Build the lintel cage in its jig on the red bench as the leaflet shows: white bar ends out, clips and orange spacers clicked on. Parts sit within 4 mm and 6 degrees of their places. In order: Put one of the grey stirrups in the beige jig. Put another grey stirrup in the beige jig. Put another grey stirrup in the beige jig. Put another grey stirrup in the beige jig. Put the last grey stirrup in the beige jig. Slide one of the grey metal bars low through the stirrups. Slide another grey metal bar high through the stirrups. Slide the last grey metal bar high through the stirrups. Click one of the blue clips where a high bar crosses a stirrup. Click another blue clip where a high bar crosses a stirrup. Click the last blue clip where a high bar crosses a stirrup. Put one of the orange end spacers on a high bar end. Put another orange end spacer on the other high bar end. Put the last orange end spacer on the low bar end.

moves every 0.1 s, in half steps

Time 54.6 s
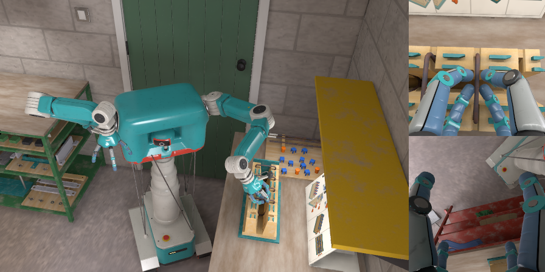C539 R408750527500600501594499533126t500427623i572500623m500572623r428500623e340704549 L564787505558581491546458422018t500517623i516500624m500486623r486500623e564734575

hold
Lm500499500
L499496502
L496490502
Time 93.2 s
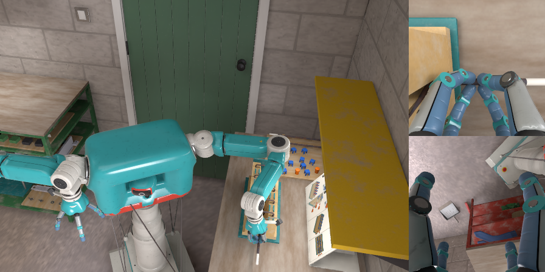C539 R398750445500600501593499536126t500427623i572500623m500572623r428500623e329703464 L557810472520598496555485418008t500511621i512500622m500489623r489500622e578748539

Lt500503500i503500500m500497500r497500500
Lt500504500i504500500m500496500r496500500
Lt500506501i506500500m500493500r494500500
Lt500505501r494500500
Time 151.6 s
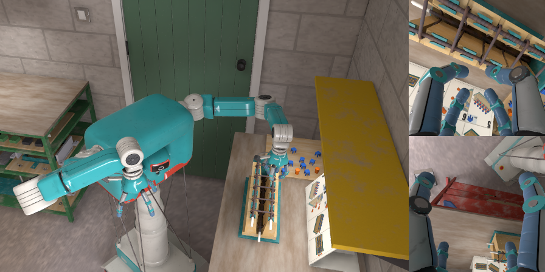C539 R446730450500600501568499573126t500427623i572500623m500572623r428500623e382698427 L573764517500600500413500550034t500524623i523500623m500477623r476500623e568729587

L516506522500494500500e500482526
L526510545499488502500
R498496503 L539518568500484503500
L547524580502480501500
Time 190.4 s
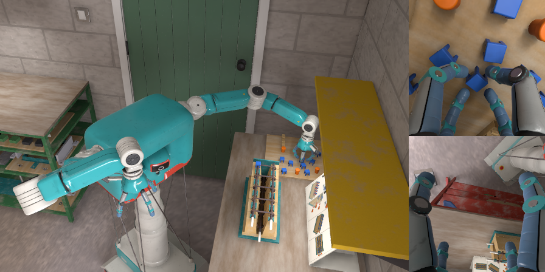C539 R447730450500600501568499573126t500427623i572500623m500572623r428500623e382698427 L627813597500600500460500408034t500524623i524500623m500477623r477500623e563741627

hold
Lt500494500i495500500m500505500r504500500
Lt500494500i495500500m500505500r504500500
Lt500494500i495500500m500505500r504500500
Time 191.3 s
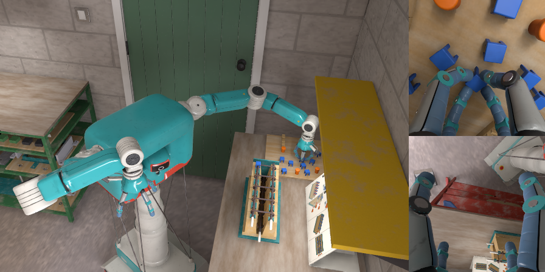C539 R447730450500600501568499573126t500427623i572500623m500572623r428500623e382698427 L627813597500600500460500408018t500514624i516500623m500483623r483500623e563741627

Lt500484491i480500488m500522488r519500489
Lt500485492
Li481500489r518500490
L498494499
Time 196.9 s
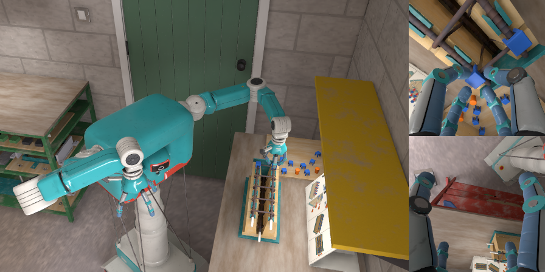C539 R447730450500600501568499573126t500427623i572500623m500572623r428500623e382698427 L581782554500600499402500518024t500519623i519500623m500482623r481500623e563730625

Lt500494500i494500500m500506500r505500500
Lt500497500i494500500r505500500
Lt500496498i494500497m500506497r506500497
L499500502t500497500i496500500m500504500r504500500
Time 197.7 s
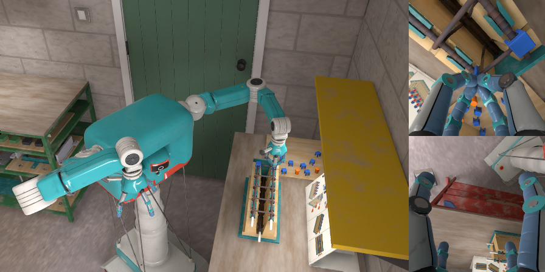C539 R446730450500600501568499573126t500427623i572500623m500572623r428500623e382698427 L581783554501600499402501518002t500509621i507500620m500493620r492500620e563730625

Lt500495499i494500498m500506498r505500498
Lt500494497i493500496m500507496r507500496
L500520503i492500496m500509496r508500496
L500520503t500493496i491500495m500510495r509500495
L500512503t500495497i493500496m500508496r507500496
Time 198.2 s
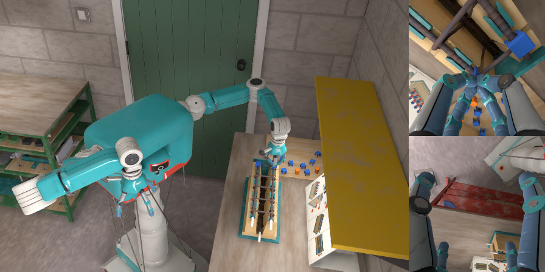C539 R446730450500600501568499573126t500427623i572500623m500572623r428500623e382698427 L581783554501600499402501518001t500508621i507500620m500493620r493500620e563730625

L500498503t500500499i500500499m500501499r500500499
L500492503t500510501i510500502m500490502r490500502
Lt500514502i515500503m500485503r485500503
Lt500512502
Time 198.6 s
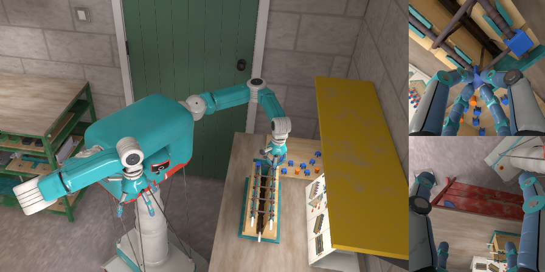C539 R446730450500600501568499573126t500427623i572500623m500572623r428500623e382698427 L581783554500600499402500518021t500518623i517500622m500484623r483500622e563730625

hold
Lm500496500
hold
L499500502
L499508502
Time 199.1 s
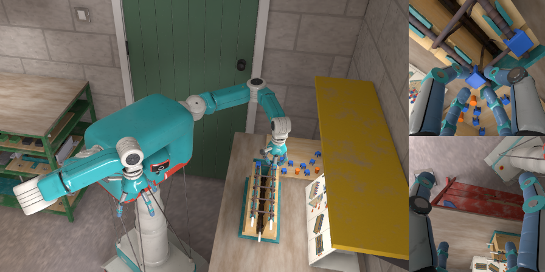C539 R447730450500600501568499573126t500427623i572500623m500572623r428500623e382698427 L581783554500600499402500518031t500522623i522500623m500478623r478500623e563730625

L500510500
hold
hold
L499498502t500495500i495500500m500504500r505500500
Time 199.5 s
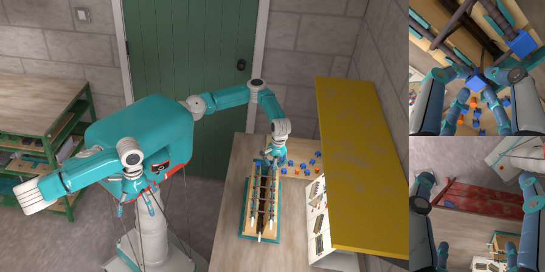C539 R447730450500600501568499573126t500427623i572500623m500572623r428500623e382698427 L581784554500600499402500518031t500522623i522500623m500478623r478500623e563731625

Li494500500m500505500r506500500
Lt500495500i494500500m500505500
Lt500495500i494500500m500505500r506500500
Lt500495500i494500500m500500499r506500500
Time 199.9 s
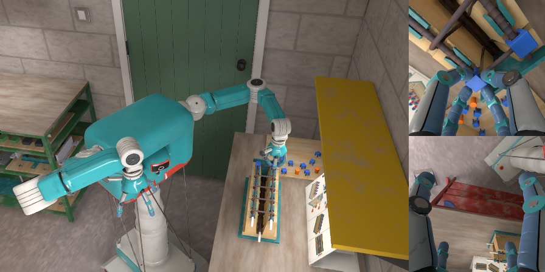C539 R447730450500600501568499573126t500427623i572500623m500572623r428500623e382698427 L581784554500600499402500518020t500515623i516500624m500482624r483500624e563731625

Lt500495499i499500499m500500499r501500499
Lt500497498i493500496m500507497r507500496
Lt500493495i485500492m500516493r514500492
Lt500488493i479500488m500522490r521500489
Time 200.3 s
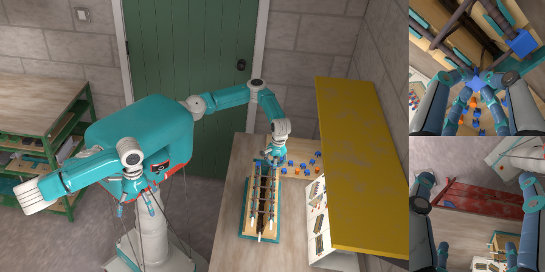C539 R447730450500600501568499573126t500427623i572500623m500572623r428500623e382698427 L581785554500600499402500518017t500514623i515500623m500483623r484500623e563731625

Lt500487493i479500488m500520490r521500489
hold
L497494500
L497492500
L500490500
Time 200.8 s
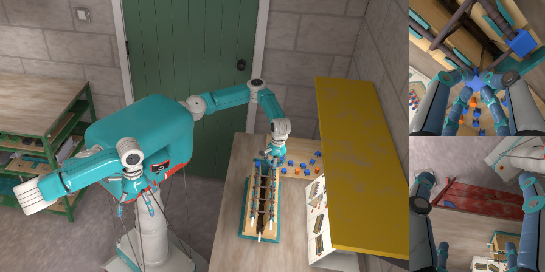C539 R447730450500600501568499573126t500427623i572500623m500572623r428500623e382698427 L581784554500600500402500518017t500514623i515500623m500484623r485500623e563730625

L500488500
hold
L499494502
hold
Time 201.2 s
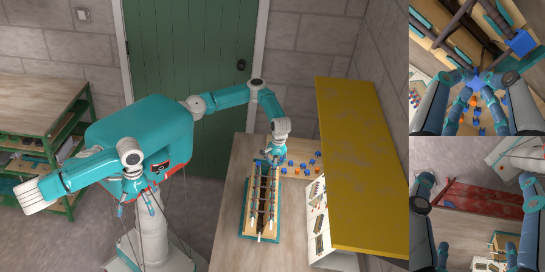C539 R447730450500600501568499573126t500427623i572500623m500572623r428500623e382698427 L581783554500600499402500518017t500514623i515500623m500484623r485500623e563730625

hold
L499504502t500490495i484500492m500515493r516500492
L499510502t500497499i494500498m500505498r506500498
L499508502t500501500i501500500m500499500r499500500
L499498502t500502500i502500500m500498500r498500500
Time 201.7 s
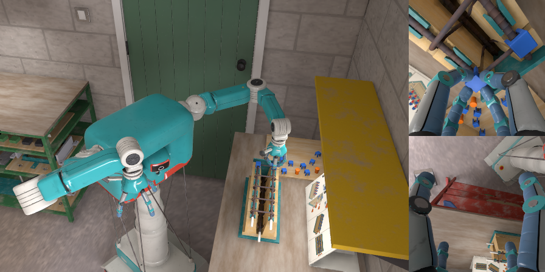C539 R447730450500600501568499573126t500427623i572500623m500572623r428500623e382698427 L581784554500600499402500518019t500515623i516500624m500482623r484500624e563731625

L499480502t500503500i503500500m500497500r497500500
L503462502t500504500i504500500m500496500r496500500
L517460508500496500500t500507500i507500500m500495500r494500500
L535472517497492500500
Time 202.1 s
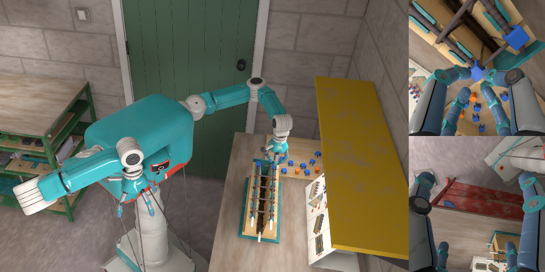C539 R446730450500600501568499573126t500427623i572500623m500572623r428500623e382698427 L583779555500600499401500517028t500519623i520500624m500479623r480500624e563729625

L560490531496488499500t500504500
L577506544495482496500i501500499
L584520555496478495500
L581530562499478494500
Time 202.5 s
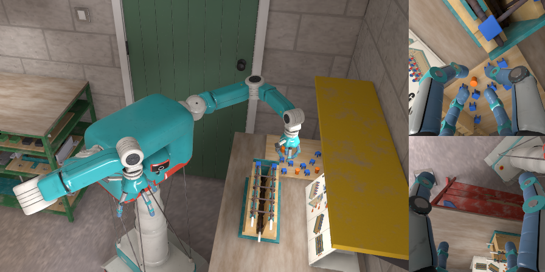C539 R447730450500600501568499573126t500427623i572500623m500572623r428500623e382698427 L598780564502600496400502504034t500523623i523500623m500476623r477500624e561729629

L577540567501478493500
L573544569502478494500e497504508
L575542566503478500500e506516492
L579536558504480505500e514528473
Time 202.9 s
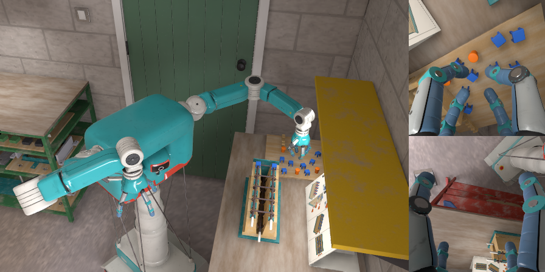C539 R446730450500600501568499573126t500427623i572500623m500572623r428500623e382698427 L616789579505600498401504487034t500523623i523500623m500476623r477500624e561731630

L564542545502484507500
L545544530502490504500
L523538516502494501500
L508530506502498501500
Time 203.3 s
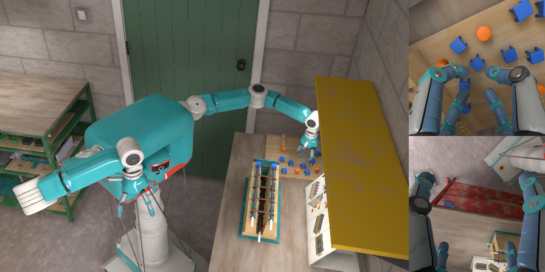C539 R447730450500600501568499573126t500427623i572500623m500572623r428500623e382698427 L626799586500600500402500478034t500523623i523500623m500476623r477500624e564738623

L500516503
hold
hold
hold
hold
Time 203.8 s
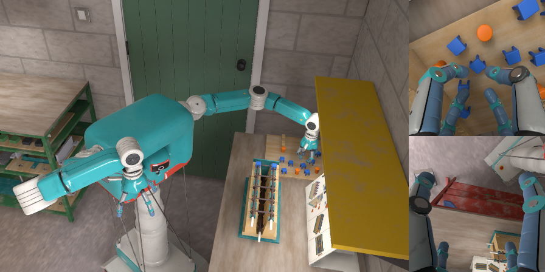C539 R447730450500600501568499573126t500427623i572500623m500572623r428500623e382698427 L627801586500600500402500479034t500523623i523500623m500476623r477500624e564739622

L498508499
L497522500
L497536500
L499542502
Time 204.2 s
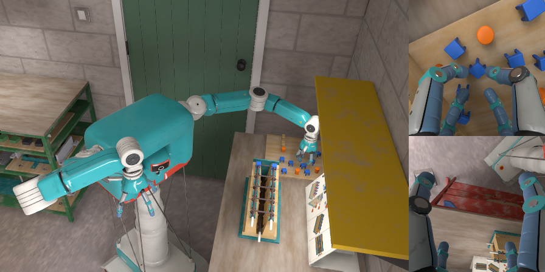C539 R447730450500600501568499573126t500427623i572500623m500572623r428500623e382698427 L626806586500600500402500478034t500523623i523500623m500476623r477500624e565741622

L499536502
L497526500
L497512500
hold
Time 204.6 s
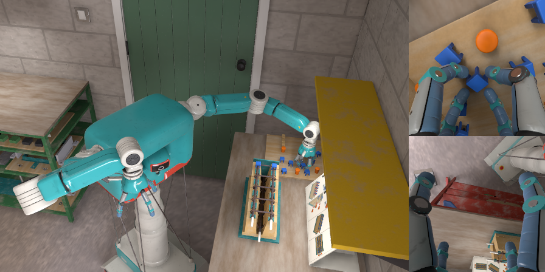C539 R447730450500600501568499573126t500427623i572500623m500572623r428500623e382698427 L626813586500600500402500479034t500523623i523500623m500476623r477500624e565744621

hold
Lt500496500i497500500m500504500r506500499
Lt500495500i496500500m500505500
Lt500495500m500505500r506500499
Lt500495500i496500500m500505500r505500500
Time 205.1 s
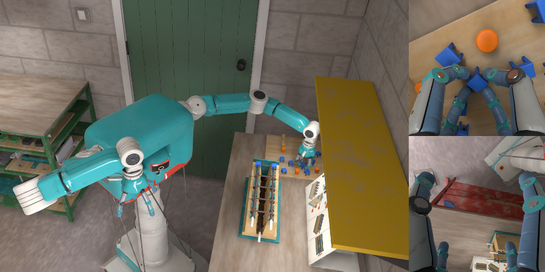C539 R447730450500600501568499573126t500427623i572500623m500572623r428500623e382698427 L626813586500600500402500478025t500519623i520500623m500480623r482500623e565744621

L499498502t500495500i496500500m500505500r504500500
Lt500495500i496500500m500505500r504500500
Lt500499500i496500500m500501500r505500500
L499498502500498500500t500496498i495500498m500506497r505500498
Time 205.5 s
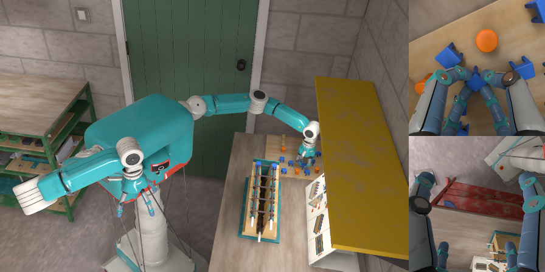C539 R447730450500600501568499573126t500427623i572500623m500572623r428500623e382698427 L626813586500600500402500478020t500516624i518500624m500483624r485500624e565744621

Lt500491495i488500494m500514493r512500493
Lt500486492i481500489m500520488r518500488
Lm500520489r519500489
L500494500r518500490
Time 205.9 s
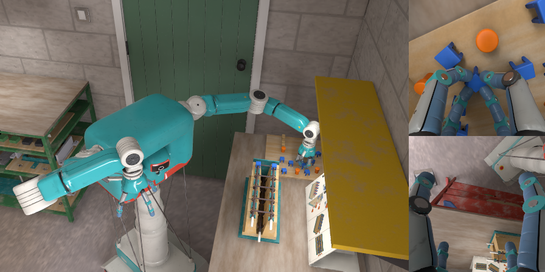C539 R447730450500600501568499573126t500427623i572500623m500572623r428500623e382698427 L626813586500600500403500478017t500514623i516500622m500484623r486500622e565744621

L500490500
L500482500
L497474500
L490456497500502500500
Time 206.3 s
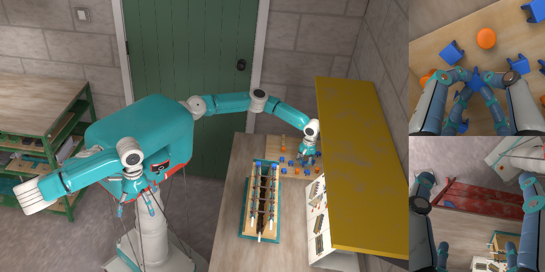C539 R447730450500600501568499573126t500427623i572500623m500572623r428500623e382698427 L626808586500600500402500478017t500514623i516500622m500484623r486500622e565742622

L476440492501504498500
L454434484504508495500
L432434477505512496500
L421434472507512498500
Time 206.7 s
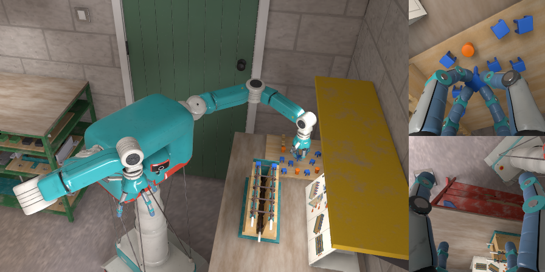C539 R447730450500600501568499573126t500427623i572500623m500572623r428500623e382698427 L614794582503600503401504485017t500514623i516500622m500484623r486500622e562734629

L420436469507512498500
L423436458505514496500
L426436448504516498500
L436442435503514500500
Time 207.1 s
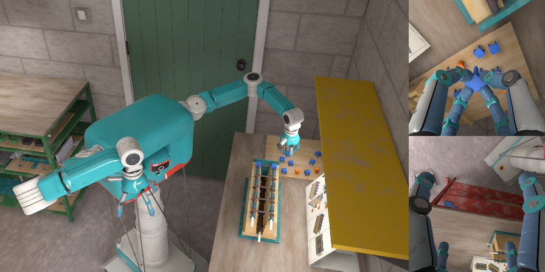C539 R446730450500600501568499573126t500427623i572500623m500572623r428500623e382698427 L598781572506600507400507496017t500514623i516500622m500484623r486500622e560727632

L448450424502514501500
L457456411499514502500
L467460406496514502500
L470468408496514505500
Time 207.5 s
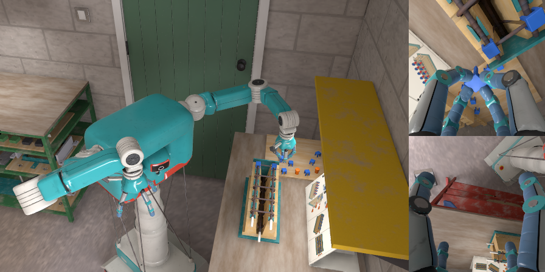C539 R447730450500600501568499573126t500427623i572500623m500572623r428500623e382698427 L589772552506600505400506507017t500514623i516500622m500484623r486500622e565728620

L467482416496512505500e518506431
L459504433494512505500e511508453
L456520453492512507500e506514472
L464524475495510506500
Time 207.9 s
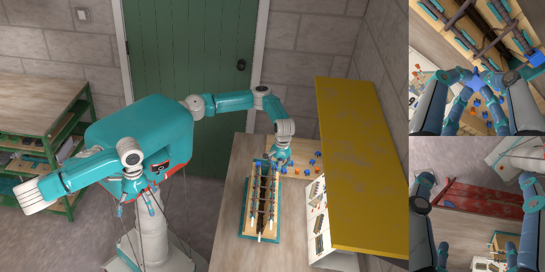C539 R447730450500600501568499573126t500427623i572500623m500572623r428500623e382698427 L580774538502600501401502516017t500514623i516500622m500484623r486500622e568730609

L476520489496506505500
L488510496
hold
L499498502500502500500
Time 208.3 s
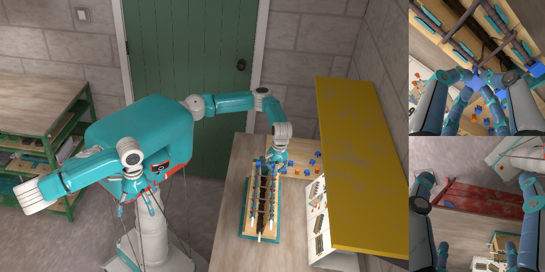C539 R447730450500600501568499573126t500427623i572500623m500572623r428500623e382698427 L578776537500600500402500517017t500514623i516500622m500484623r486500622e568732609

hold
hold
L499506502
L498516503
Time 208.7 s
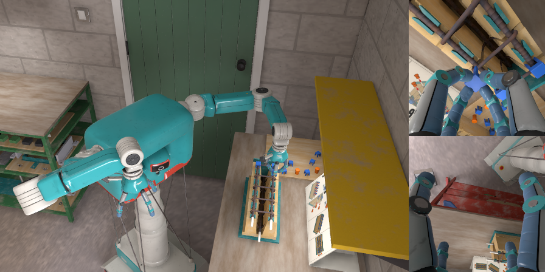C539 R447730450500600501568499573126t500427623i572500623m500572623r428500623e382698427 L578778537500600500402500518017t500514623i516500622m500484623r486500622e568732609

L498526503
L498530503
L498526503
L499518502
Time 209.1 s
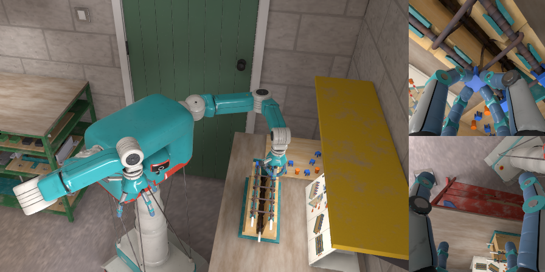C539 R447730450500600501568499573126t500427623i572500623m500572623r428500623e382698427 L578784538500600500402500518017t500514623i516500622m500484623r486500622e568735609

L499508502
Lt500490495i486500493m500515493r513500493
Lt500497499i495500498m500505498r505500498
Lt500501500i501500500m500499500r499500500
Lt500502500i502500500m500498500r498500500
Lt500503500i503500500m500497500r497500500
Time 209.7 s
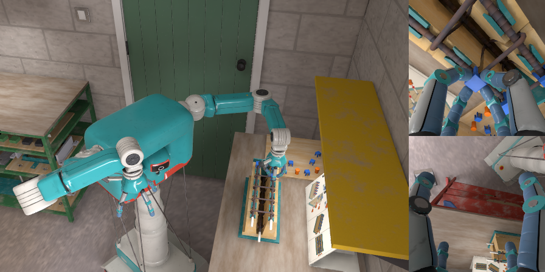C539 R447730450500600501568499573126t500427623i572500623m500572623r428500623e382698427 L578784538500600500402500518020t500516623i518500623m500482623r484500623e568735610

Lt500504500i504500500m500496500r496500500
Lt500508500i506500500m500494500r493500500
Lt500509500i503500500m500496500
Lt500508500i502500500
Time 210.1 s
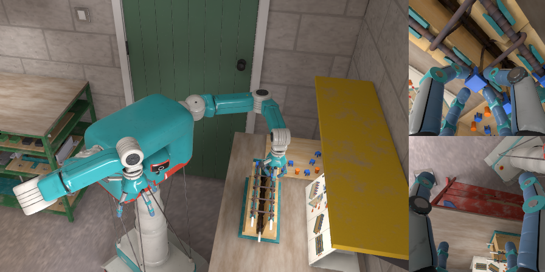C539 R447730450500600501568499573126t500427623i572500623m500572623r428500623e382698427 L578785538500600500402500518032t500522622i523500623m500477623r479500623e568735610

Lt500505501
hold
L497486500
L497478500t500499501i497500501m500504500r503500501
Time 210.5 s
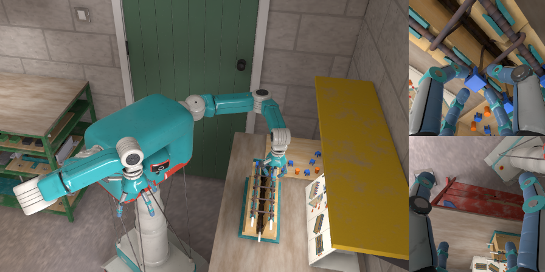C539 R447730450500600501568499573126t500427623i572500623m500572623r428500623e382698427 L578784538500600500402500518037t500527623i523500623m500477623r477500623e568735610

L500482500t500488500i489500500m500511500r511500500
Lt500487500i489500500
Li494500500m500506500r506500500
Lt500494500i496500500m500504500r504500500
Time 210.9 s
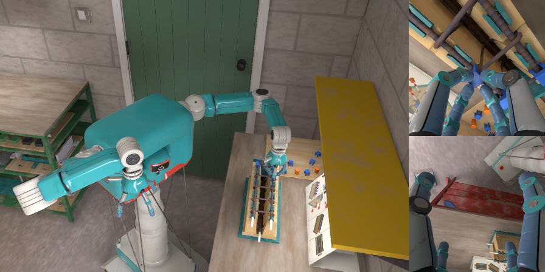C539 R447730450500600501568499573126t500427623i572500623m500572623r428500623e382698427 L578782538500600500402500518016t500515624i514500623m500486623r486500623e568734609

Lt500496498i494500497m500507497r506500497
L499498502t500496500i496500500m500504500r504500500
L499504502t500497498i496500498m500504498r504500498
L499512502t500493496i491500495m500509495r509500495
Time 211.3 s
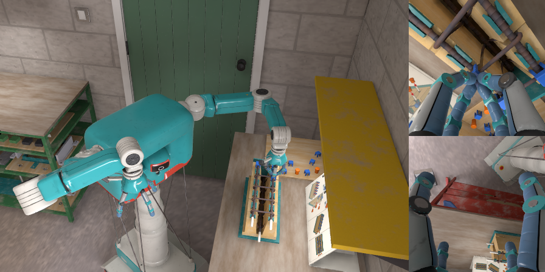C539 R447730450500600501568499573126t500427623i572500623m500572623r428500623e382698427 L578782538500600500402500518006t500510623i510500622m500491623r490500622e568735609

L499518502t500498499i498500499m500503499r502500499
L499522502500500503500t500495498i493500497m500508497r507500497
L499522502t500490495i487500493m500514493r513500493
Lt500489494i485500491m500516491r515500491
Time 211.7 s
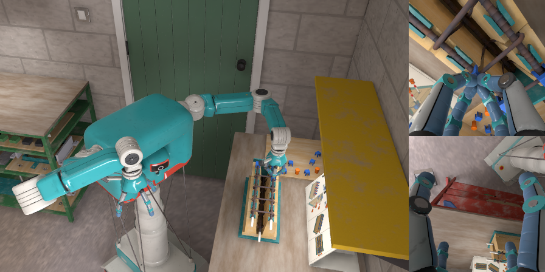C539 R446730450500600501568499573126t500427623i572500623m500572623r428500623e382698427 L578783537500600499402500518002t500509622i507500621m500493621r493500620e568735610

hold
hold
L500506503t500491495i489500493m500513492r511500493
L500494503t500497498i497500497m500505497r503500497
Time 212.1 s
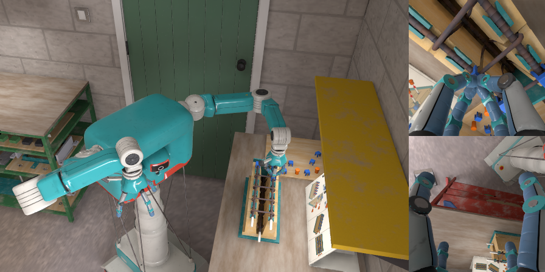C539 R446730450500600501568499573126t500427623i572500623m500572623r428500623e382698427 L578783538499600500402499518001t500508621i506500620m500494621r494500620e568735609

L500492503t500511501i512500502m500489502r488500502
Lt500514502i516500503m500484503r484500503
Lm500486502
hold
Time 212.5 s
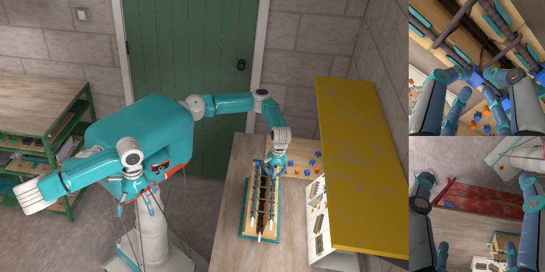C539 R447730450500600501568499573126t500427623i572500623m500572623r428500623e382698427 L578782538499600500402499518027t500521623i520500623m500480623r480500623e568735610

hold
hold
L499504502
L500512500
